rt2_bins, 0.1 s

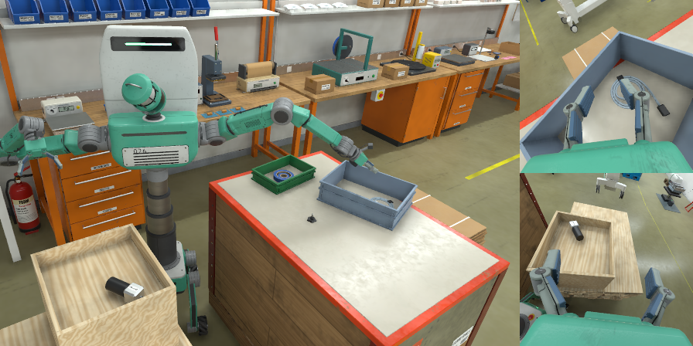R 373 -425 1222, 84 22 -50, 26 -96 2, 116. L 288 1037 1080, 8 81 -58, 100 -9 0, 44. Base. Camera 1877 -13 2041, -83 25 -50, 25 97 6

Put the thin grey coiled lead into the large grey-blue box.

0 128 128 128 128 128 128 0 128 127 129 128 128 128 158 128 128 128
